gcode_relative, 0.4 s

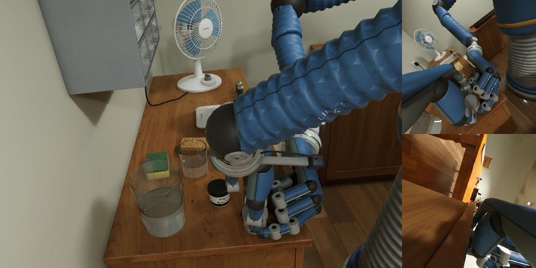R 665 218 16, 88 38 -27, -40 92 0, 23, tips 27 41 198, 28 109 199, 11 72 101, -19 69 90. L 674 224 60, 0 0 -100, 17 98 0, 56, tips 27 -33 198, 42 -115 200, 11 -114 200, -18 -66 93. Camera 759 775 578, 2 -87 -50, -99 3 -10

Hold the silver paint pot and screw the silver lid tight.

T1 G91 G1 X-0.4 Y0.0 Z0.3 A0.0 B0.0 C0.0 S8.2
T2 G91 G1 X-0.2 Y-1.2 Z0.4 A-0.1 B0.1 C36.5 S59.4
T2 M100 (thumb) -0.2 -1.3 -0.5
T2 M100 (index) 0.0 -1.4 0.0
T2 M100 (middle) 0.0 -1.4 0.0
T2 M100 (ring) 0.0 1.9 8.9
